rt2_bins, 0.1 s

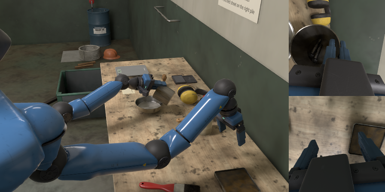R 687 -525 147, 27 -14 -95, -45 -89 0, 94. L 890 -87 157, 81 -53 -26, 2 -41 91, 12. Camera -264 -784 812, 72 51 -47, 57 -82 0

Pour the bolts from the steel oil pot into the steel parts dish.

0 128 128 128 128 128 128 0 129 132 126 116 131 131 252
